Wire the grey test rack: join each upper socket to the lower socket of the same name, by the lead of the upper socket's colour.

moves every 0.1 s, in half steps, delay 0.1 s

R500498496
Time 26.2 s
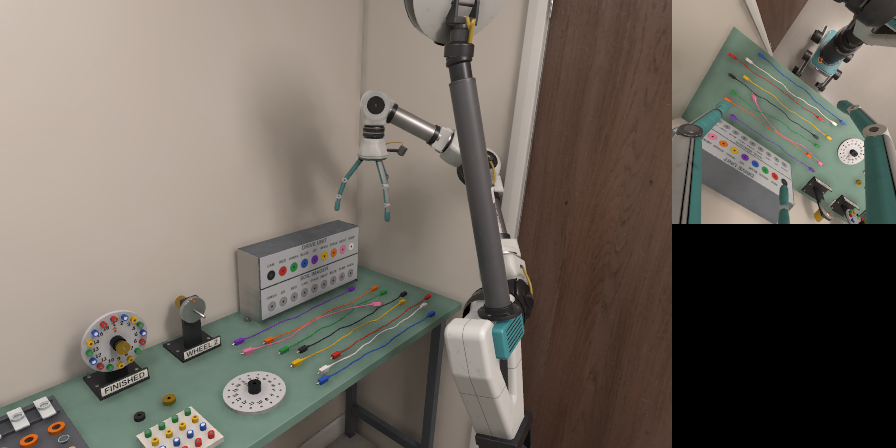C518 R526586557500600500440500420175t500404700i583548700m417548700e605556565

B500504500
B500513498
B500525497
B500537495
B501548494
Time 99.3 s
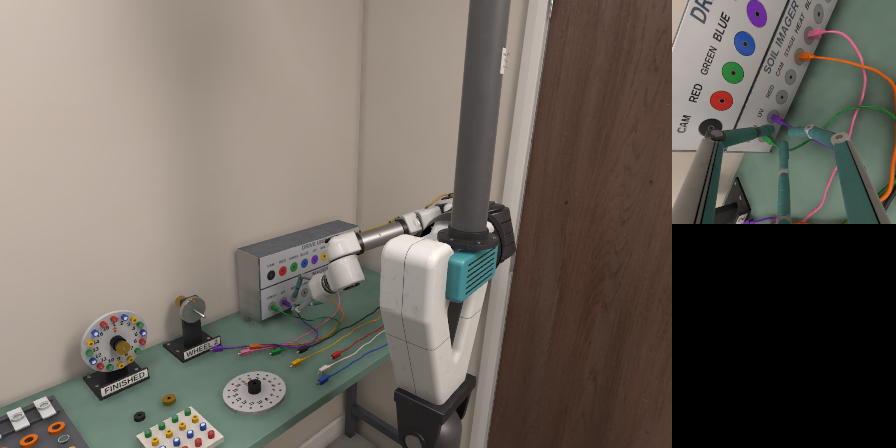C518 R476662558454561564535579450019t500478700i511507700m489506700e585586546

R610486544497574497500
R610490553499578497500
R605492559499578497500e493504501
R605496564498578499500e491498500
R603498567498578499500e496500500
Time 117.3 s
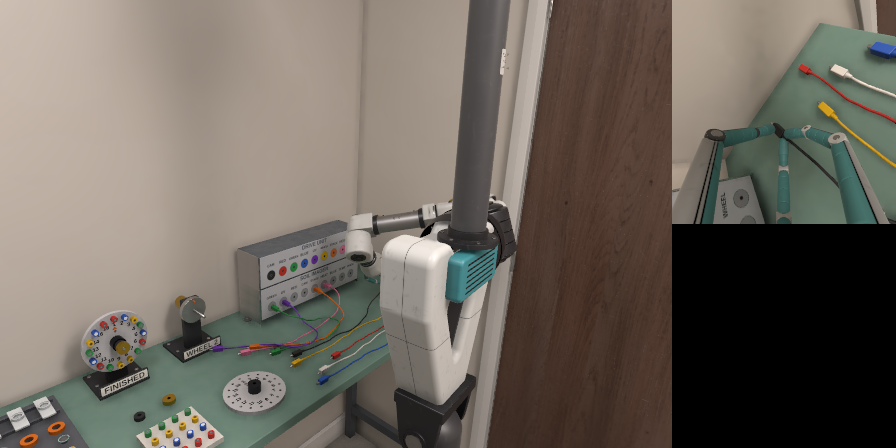C518 R546665603536567565467574442012t500478699i507503698m493503698e602582543

R437478431500434500500i492498499m508497499
R436482433500434500500i489496499m511496499
R436486433500434500500i485495498m514495498
R435490435500434500500i481495495m518495496
R433492436500434500500i477496491m522495492
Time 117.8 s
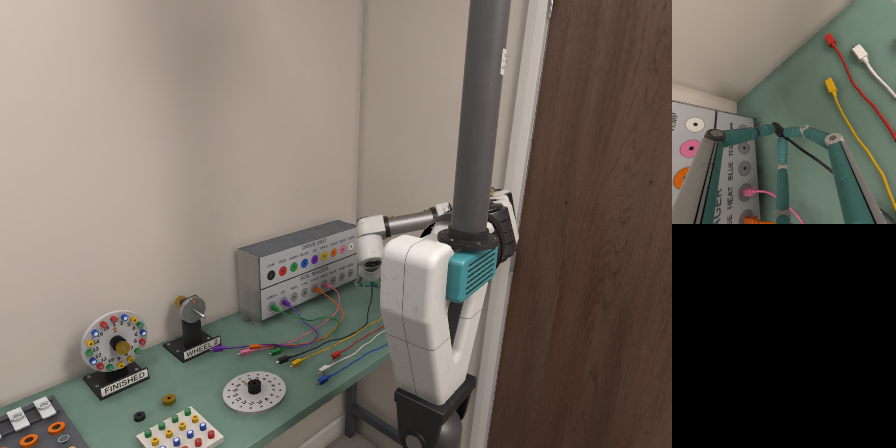C518 R532662593507567574493574433012t500478699i507501701m493501701e609580540

R431494440500434500500i478499491m523498491
R429494443500434500500
R427496449500434500500
R426498455500434500500
R423504462498434499500
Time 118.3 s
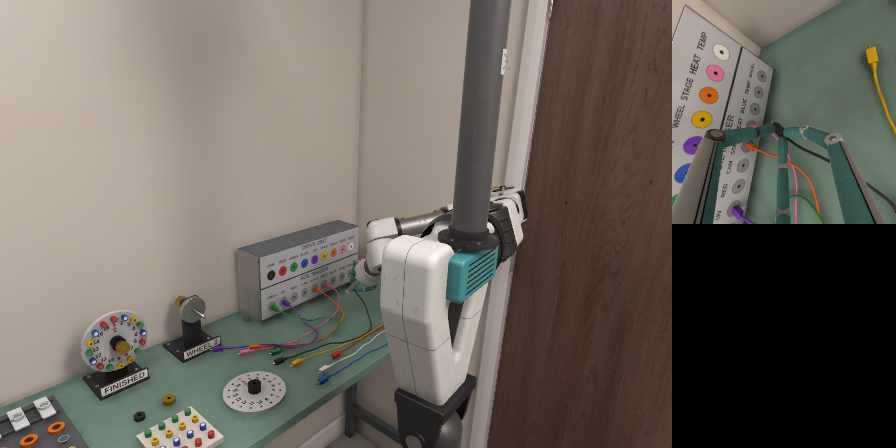C518 R516661582474567569524574437011t500478699i507501701m493502701e616578537

R420508472500436500500
R414512485499444502500e491498505
R410516494499452502500e474502514
R412520510499468502500
R420524521500482500500
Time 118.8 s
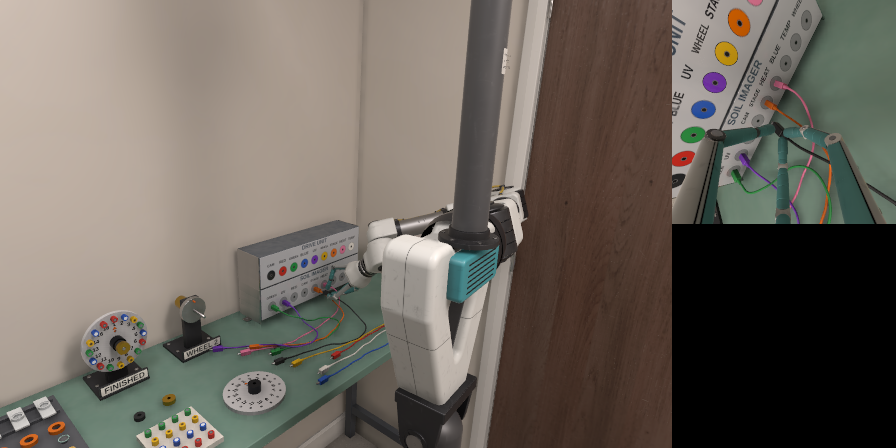C518 R496665577449568553547574452011t500478699i507501701m493502701e614578538

R439522523500492500500
R457516522
R476508513
R489502506
hold
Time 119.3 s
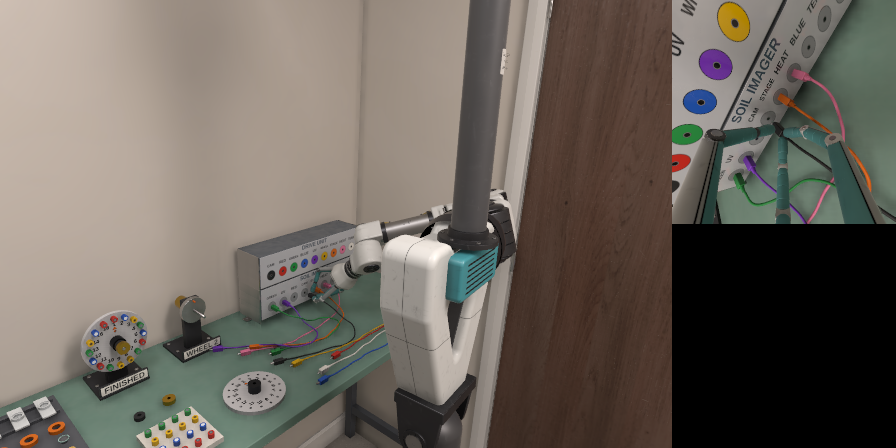C518 R487668581447568551549574453011t500478699i507501701m493502701e606580541

hold
hold
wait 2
R500502496509504509500
R500504496515506516500
R498504495515506516500
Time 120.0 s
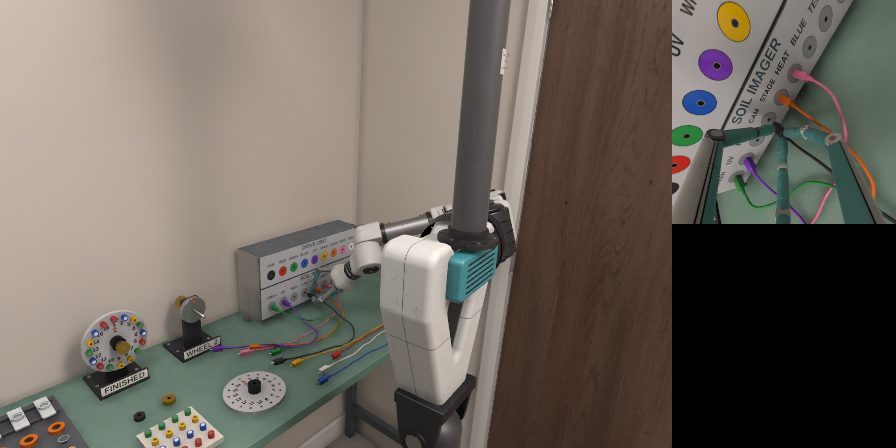C518 R487669582446566553547575454011t500478699i507501701m493502701e606581541

R496498498510504511500
R494496499
R495496502
R492496503
R491496505
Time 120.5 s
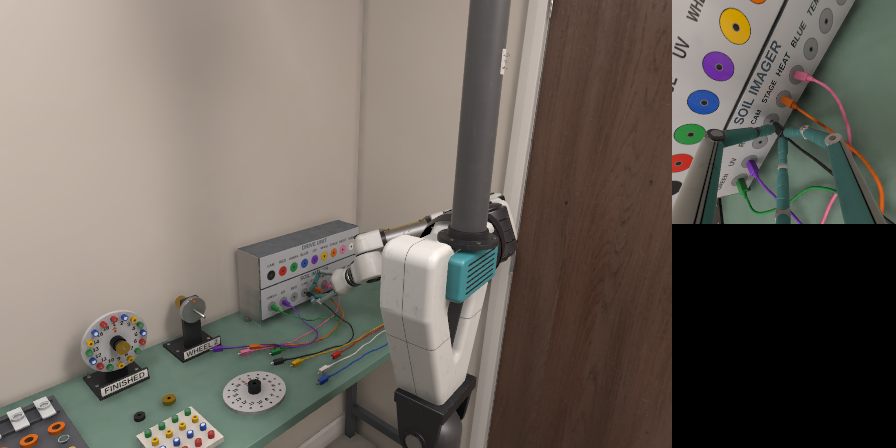C518 R486669582443559557541581458011t500478699i507502701m493502701e606583541

R489496506
R487496509
R485496513
R482494516i493498495m505499495
R482494516
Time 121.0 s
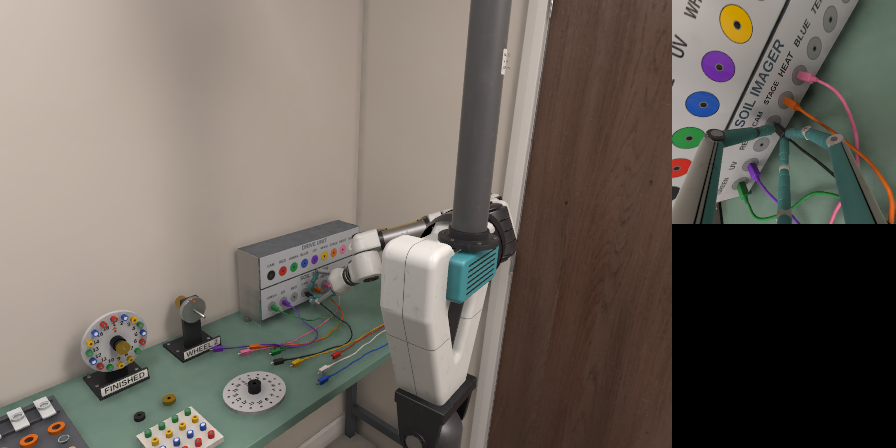C518 R484669584444560557541580457014t500478699i507505700m493505701e604584542

R483494514i491495494m506495495
R485494513i486489492m513490493
R485492513i483484492m517485492
R485492513i486483493m515484493
hold
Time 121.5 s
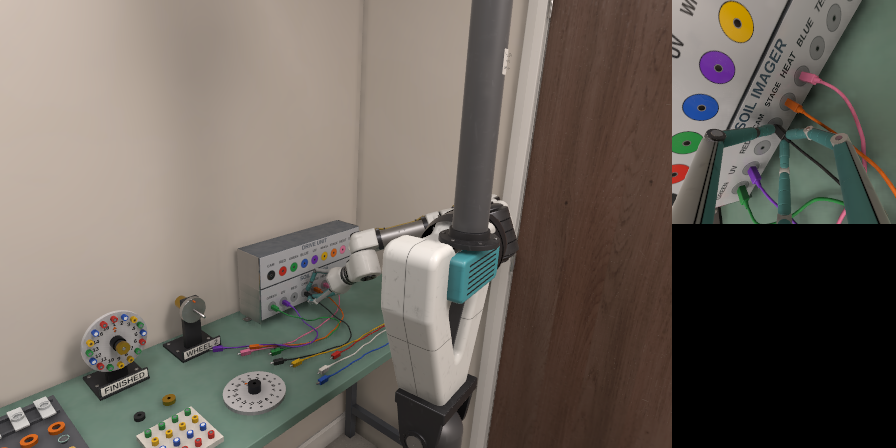C518 R483669585444560557542580457013t500478699i508502698m492503697e603584542

hold
Ri490500500m509499501
Ri485500500m513499501
Ri485502501m512500502
Ri483498498m514495499
R490500507i480492493m517488494
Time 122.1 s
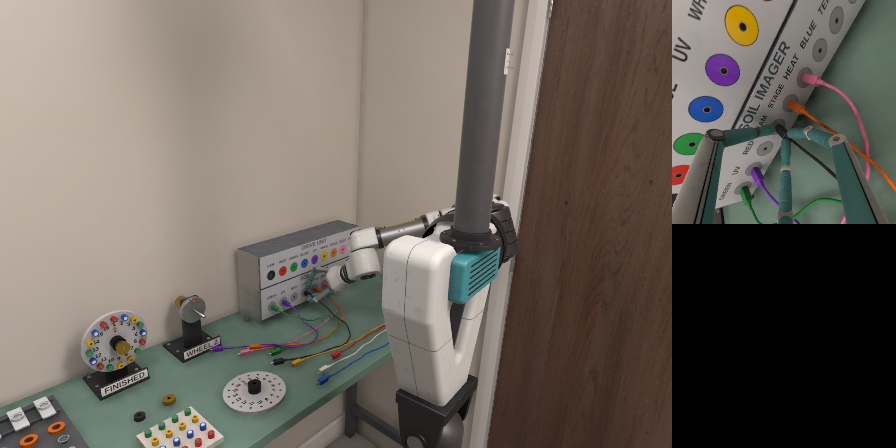C518 R482668585444560557542580457017t500478699i509508702m493508701e603584542

R497504501i478487491m518483491
R502504496
R506500492
R506496492
R503496493
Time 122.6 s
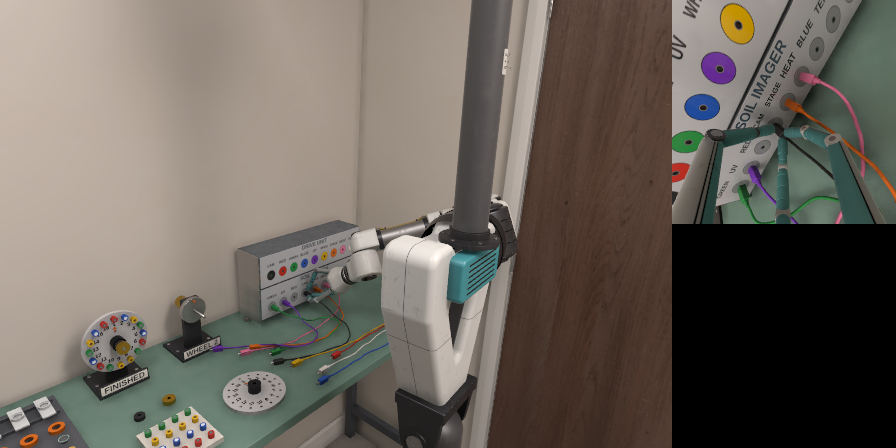C518 R483669584444560557542580457012t500478699i506501701m492500701e604584542

hold
hold
hold
Ri510506500m493504500
Ri511507499m489506500
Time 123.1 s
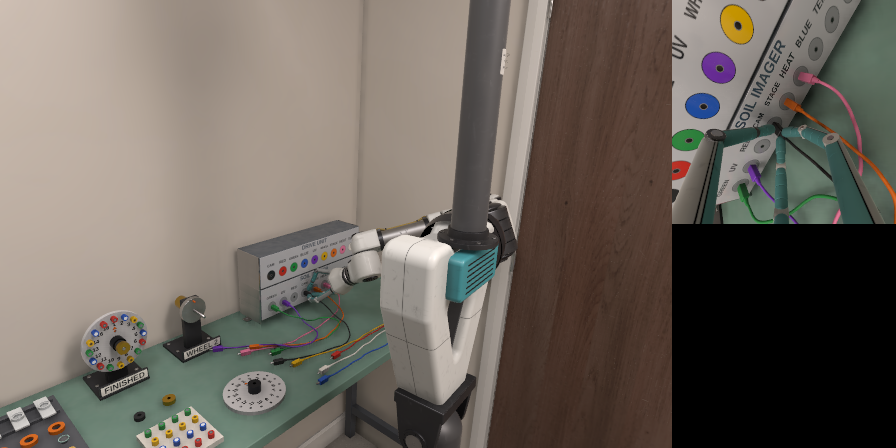C518 R484669584444559557541581457011t500478699i506499701m492499701e604584542

Rm488507500
Ri505504500m494505500
Ri498501500m503502499
Ri495500500m507501499
hold
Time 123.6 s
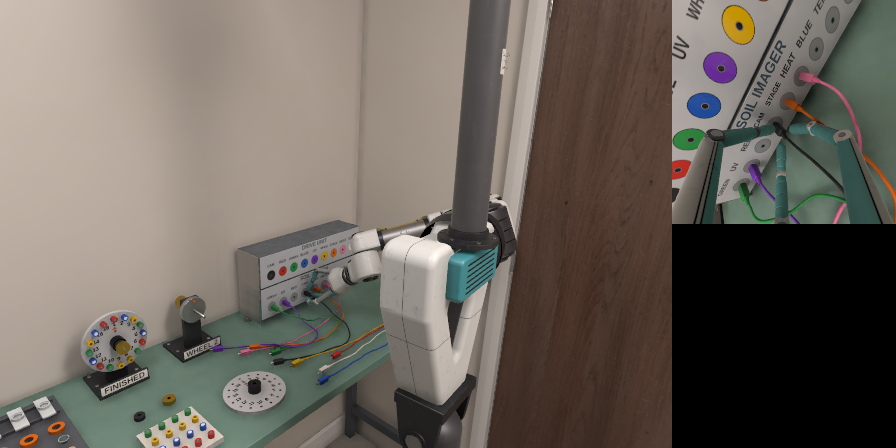C518 R483669584443559557541581458025t500478699i515506700m484506700e604584542

Ri497500500
hold
Rm501500500
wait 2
R510486487
R519474473500498500500
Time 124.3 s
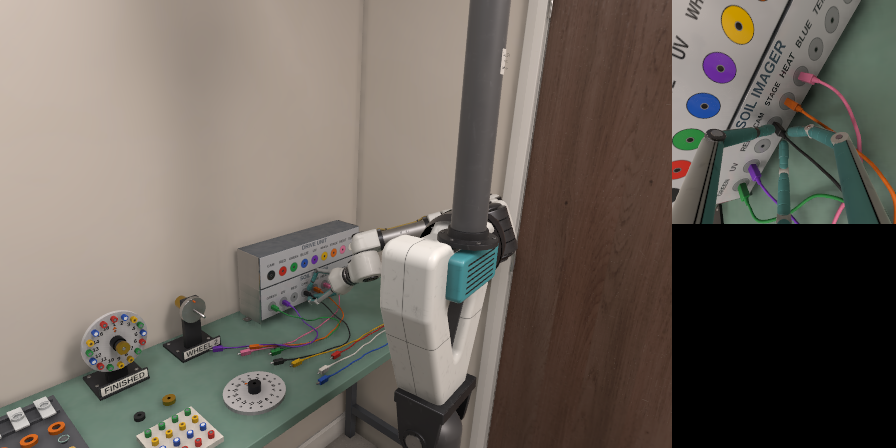C518 R484668584443559557541581458019t500478699i511506700m489506700e605584541

R530458454500492500500
R535448434500484500500
R536442422499468497500
R530442410497454497500
R522444409497444497500
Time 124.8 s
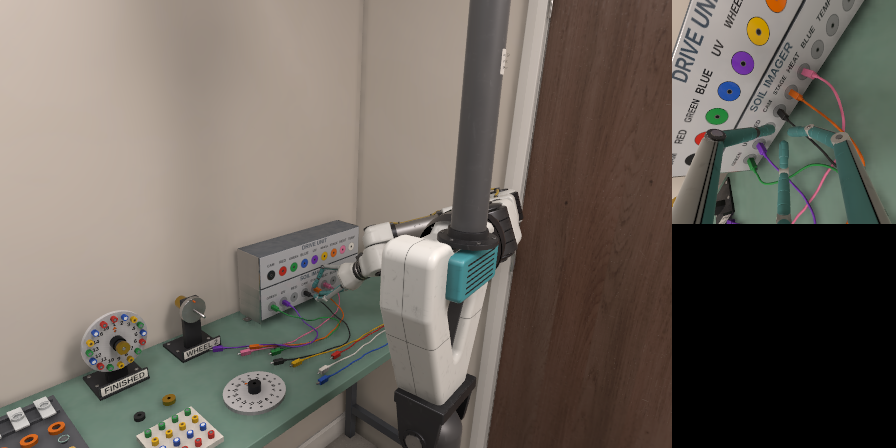C518 R489661573438560551546580462019t500478699i511506700m489506700e614579538

R512450407497440497500
R505450412498440499500
R497454415498442499500
R493454420500444500500
R487458419500444500500
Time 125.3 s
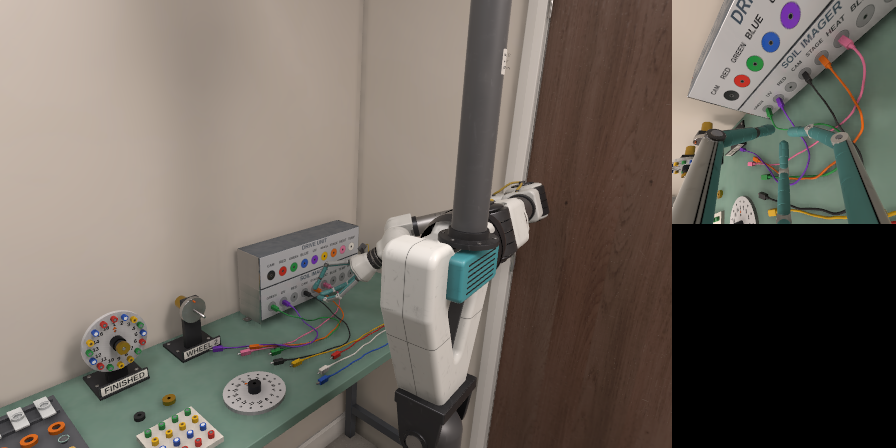C518 R491652553426563522561577482019t500478699i511506700m489506700e627573531

R484462411500440500500
R477466401500434500500
R474476389500426500500
R470492378501422498500
R470522383501420498500
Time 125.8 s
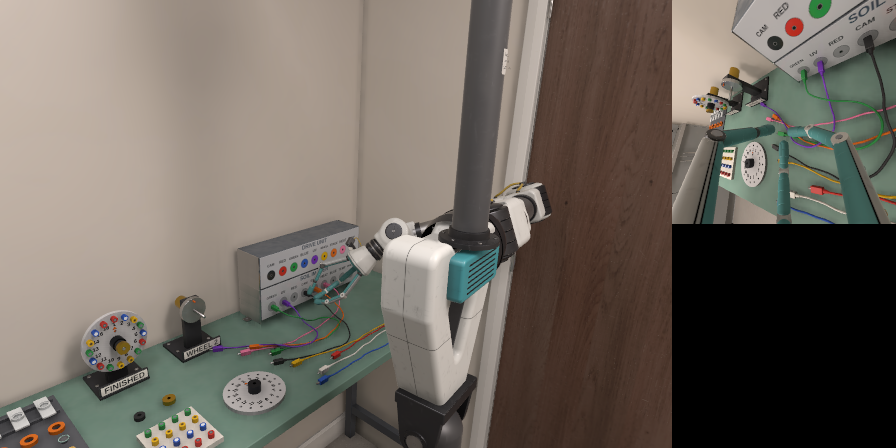C518 R488646533425565489564576509019t500478699i511506700m489506700e627573531

R473550395501420498500e425532543
R479576420501428498500e417540541
R484588444501440498500
R490592465501458498500
R496588476503474499500
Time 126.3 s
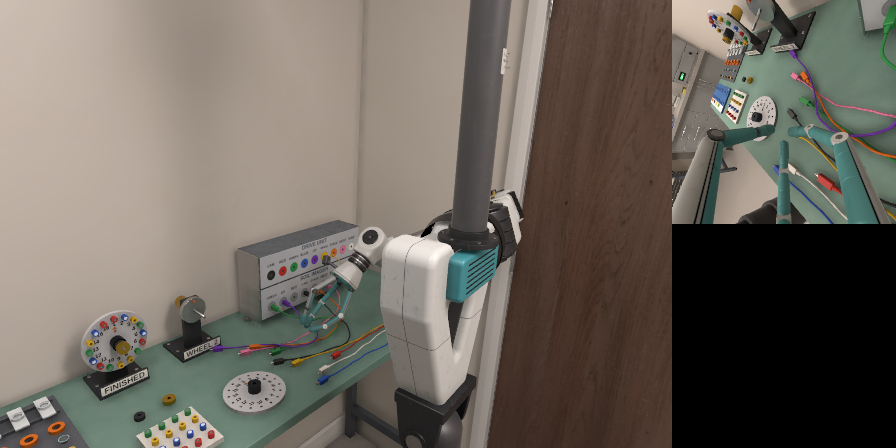C518 R484659514440566456554575539019t500478699i511506700m489506700e613580538

R498572486503486499500
R500554491
R500532496
hold
hold
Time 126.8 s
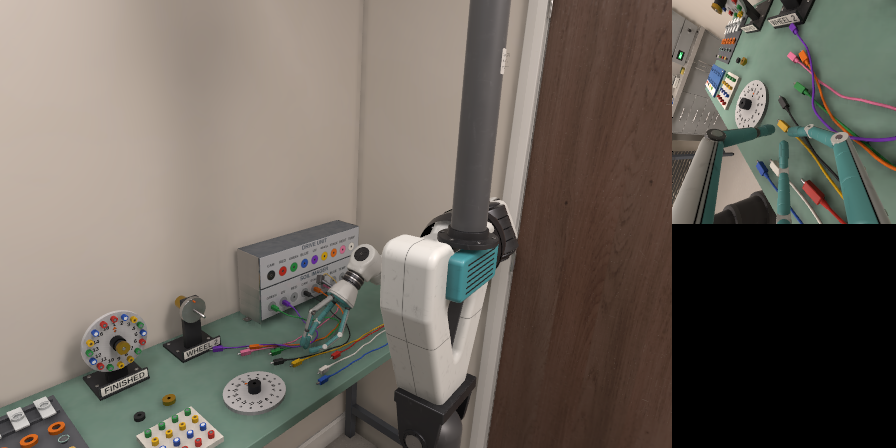C518 R484671512444567451550574544019t500478699i511506700m489506700e606587540

hold
R502498496500500500500
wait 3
R493506492500498500500
R485514484500496500500
R481522480
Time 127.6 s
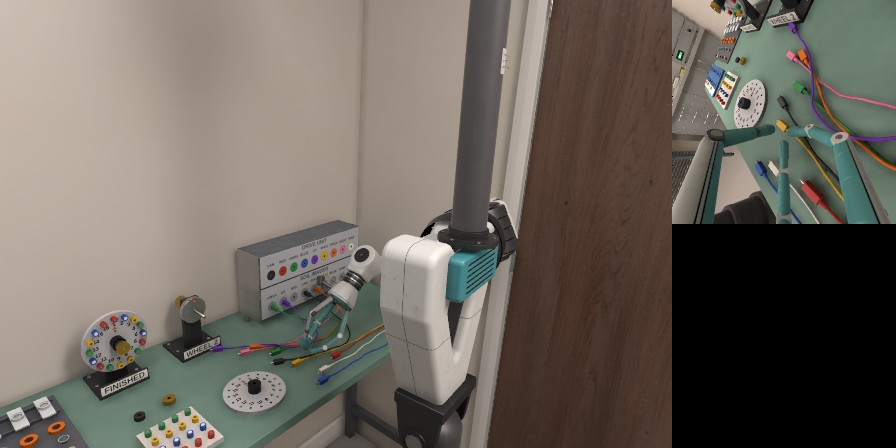C518 R483672512444567451550574544019t500478699i511506700m489506700e605588541

R481524480500496500500
R486524483
R489520486
R490516489
R492510490
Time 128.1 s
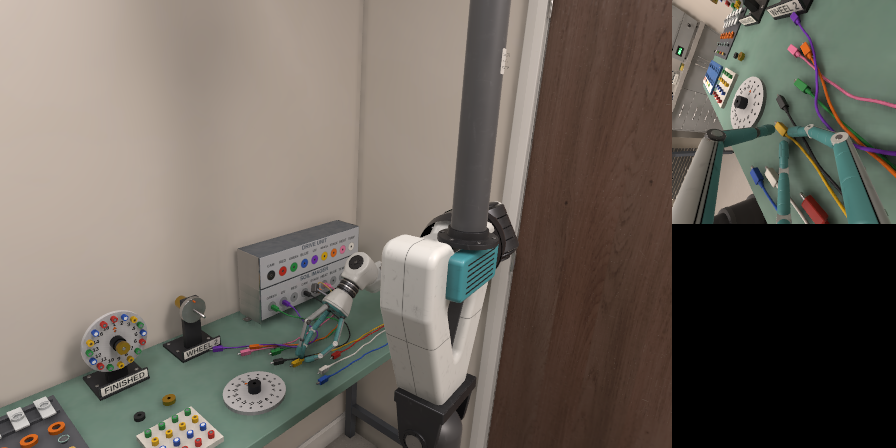C518 R481677509445567449549574545019t500478699i511506700m489506700e601591541

hold
hold
R498502495
R498502495500500500500m500501500
Rm500502499
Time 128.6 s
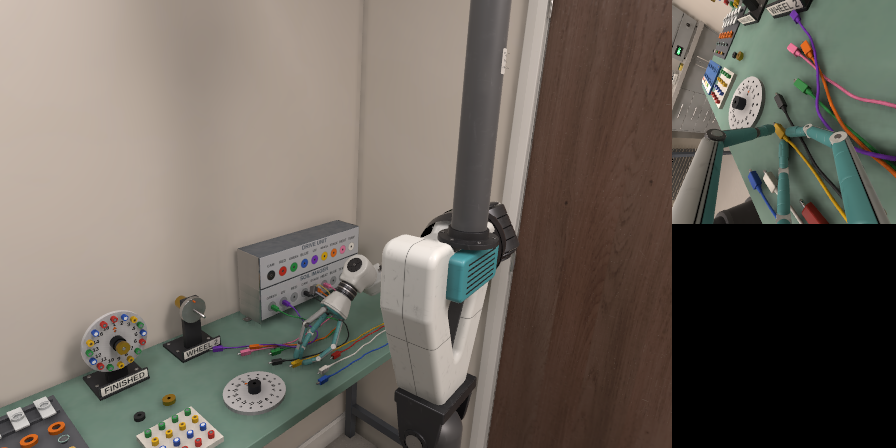C518 R480678508445567450549574545017t500478699i510504699m489506700e600591541

hold
R500498496m500503500
R500488496m499504501
R501476494
R492472488m499502502
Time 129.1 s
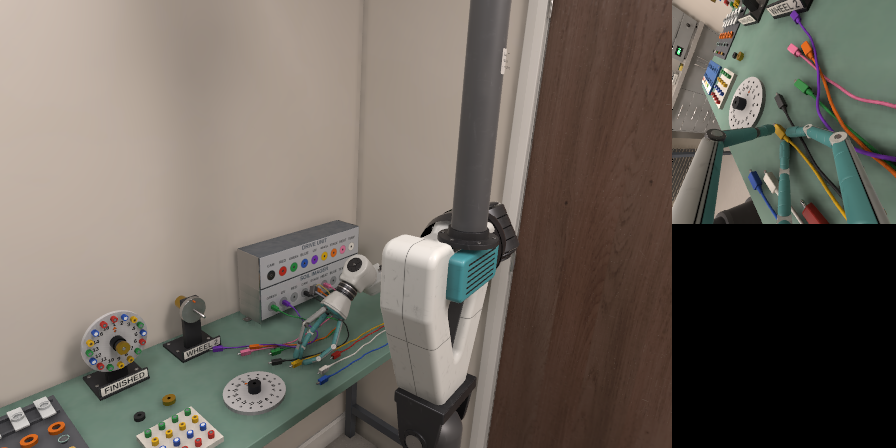C518 R479678508445567450549574545019t500478699i511505699m489509699e600591541

R486474483m500498501
R484490482m501497500
R489506486
R494514489
R497516492
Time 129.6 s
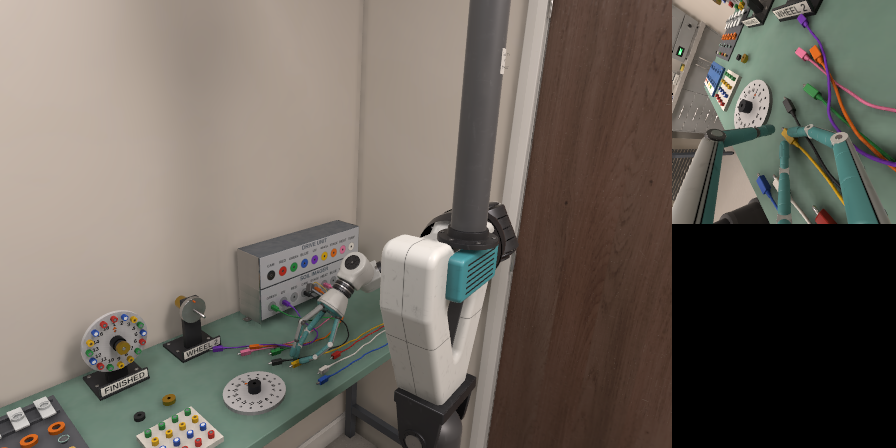C518 R477676506445567450549574545019t500478699i511506700m489507700e599591542

Ri500501500
Ri499503499m500500499
R502494496500494500500i498503499
R504486495500486500500i497503499m501500498e494492504
R507482490500476500500i496502499m502500499
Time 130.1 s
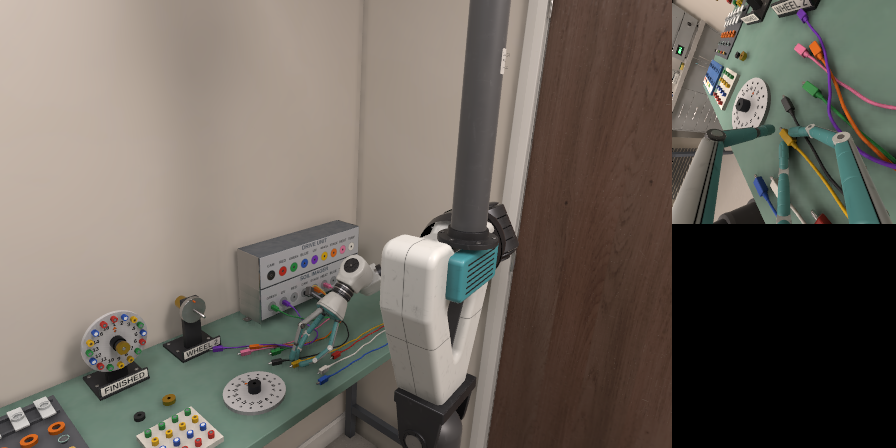C518 R477677505447567448548575546021t500478699i512508699m488507699e598592542

R508484486500468500500i497500499m503499499
R513492482500464500500i497497500m504499500
R513498482500462500500i498494500m505499501
R512506483500466500500i498493500m506499501
R506510487500474500500i497493499
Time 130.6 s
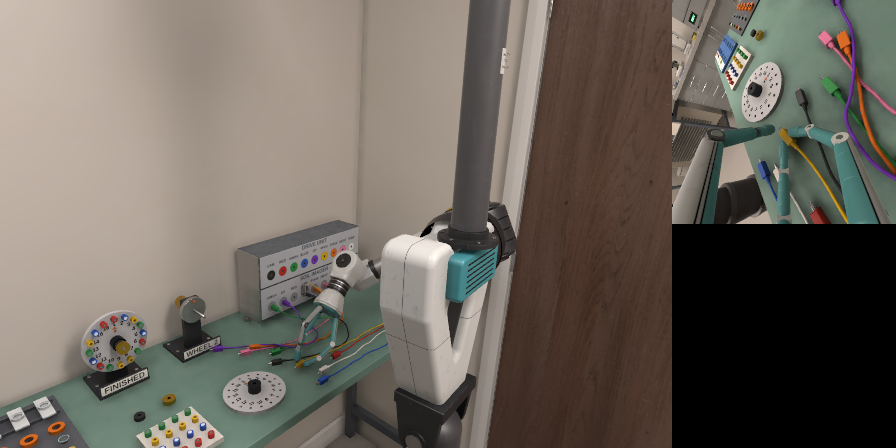C518 R480676502458567438537575555019t500478699i512506700m489506700e593592543

R503508493500484500500
R503504495
hold
hold
hold
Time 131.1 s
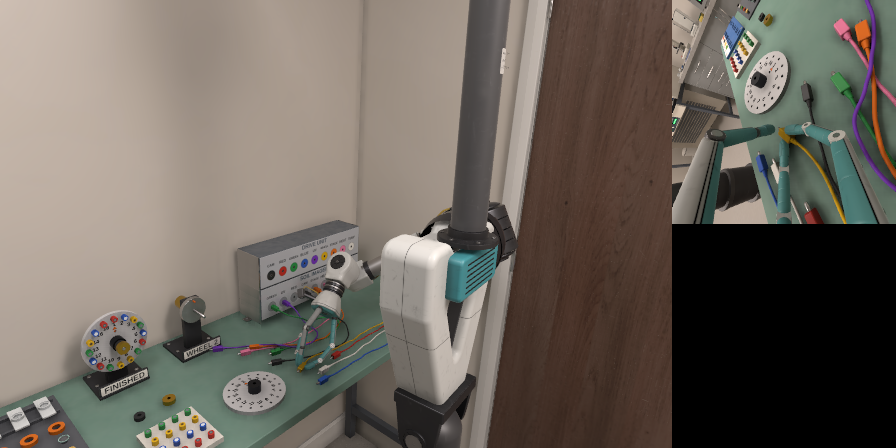C518 R481677501464566434532575558018t500478699i512501700m490506701e589594544

hold
hold
hold
R499500497
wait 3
Ri507504500m493504500
hold
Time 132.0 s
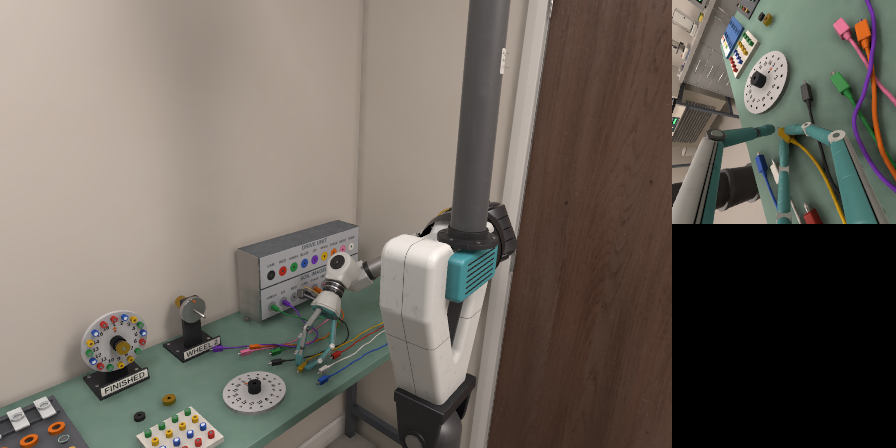C518 R481677501464566434532575558018t500478699i512501700m490506701e589594544

Ri506504499m493504499
Ri503504500m496502499
Ri500502500m496503499
Rm497502500
Ri499500500m498502501
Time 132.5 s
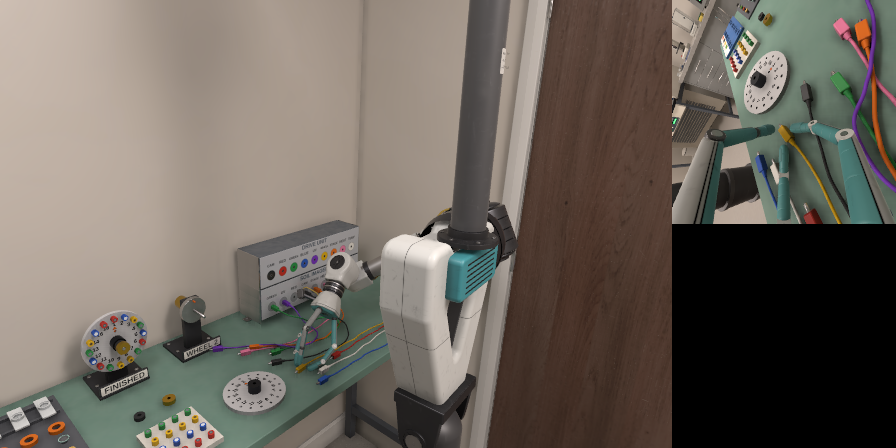C518 R481677501464566434532575558029t500478699i519506699m482510699e589594544

Rm501501502
Rm505499502
Rm507498502
Rm507499501
Rm504500500
Rm498502499
Rm494503498
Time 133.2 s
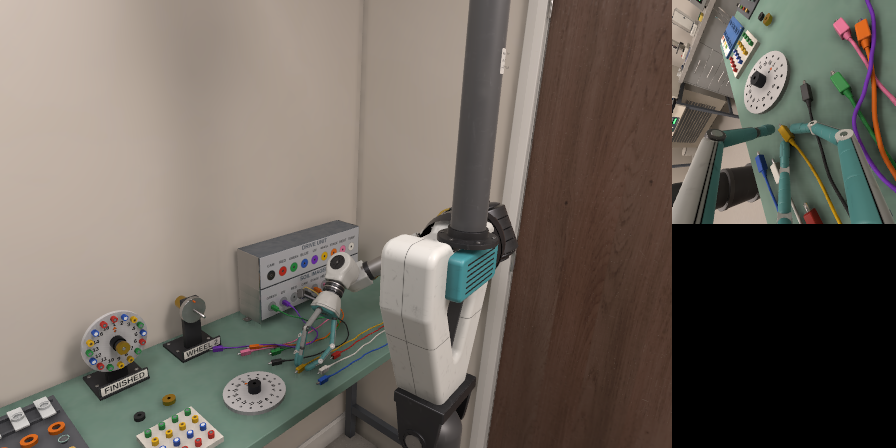C518 R481677501464566434532575558024t500478699i518507699m489508702e589594544

Rm494502498
R503492499m493502499
R505478504m496501500
R510468516i499501500m499500501
R517466530503500499500i499502500m502499500
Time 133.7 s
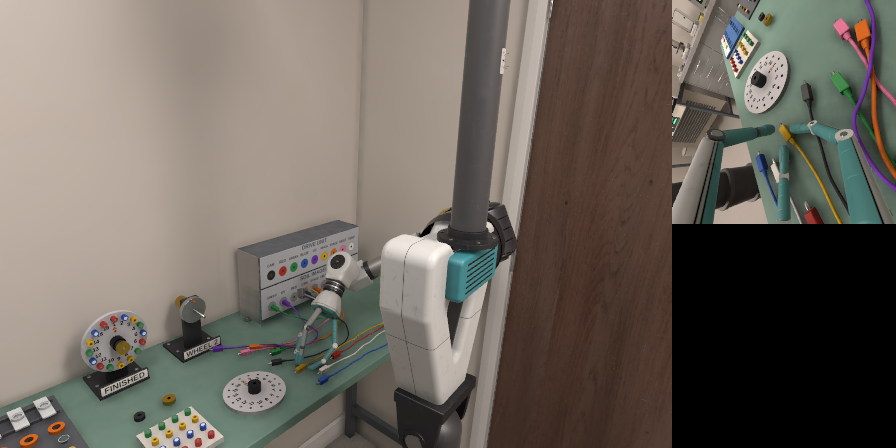C518 R481677501464566434532575558029t500478699i518507699m481511699e590593544

R520472538i499502500
R520480538i500502500
R515488529
R510494516i500501500
hold
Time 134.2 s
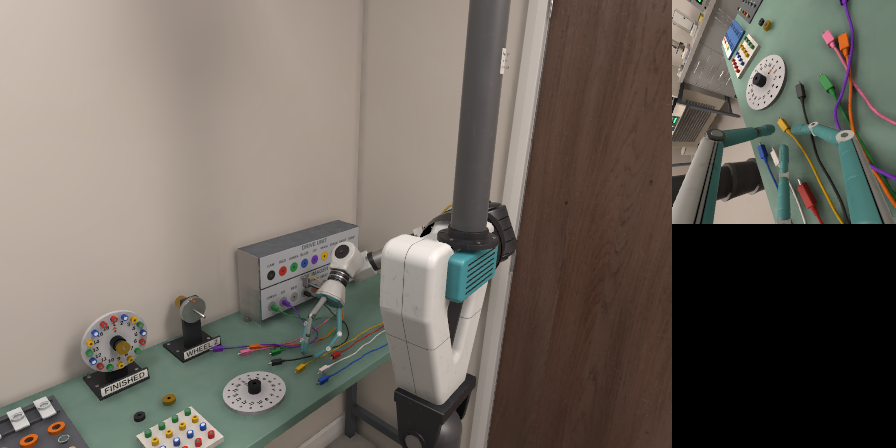C518 R485672508465567435532574559028t500478699i518509700m483510700e593590544

hold
hold
hold
Ri494497500m506497500
hold
hold
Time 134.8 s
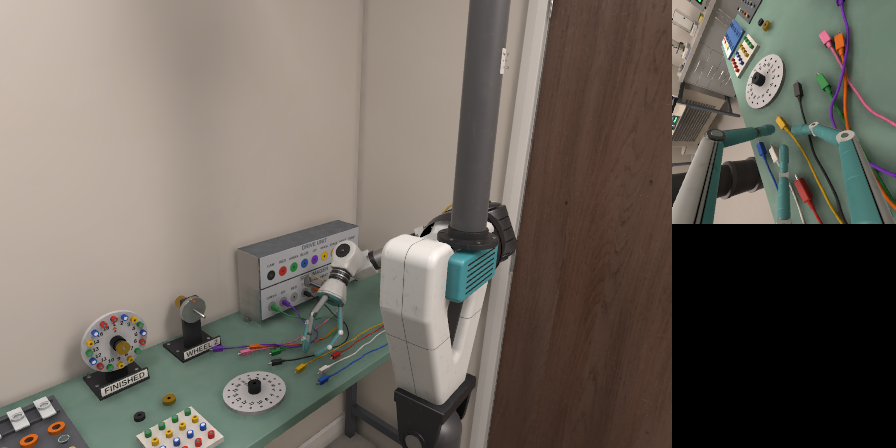C518 R485672509465567435532574559024t500478699i515508700m485508700e594590544

hold
hold
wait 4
R496502485500508500500
R492506474500516500500
R489514466500520500500
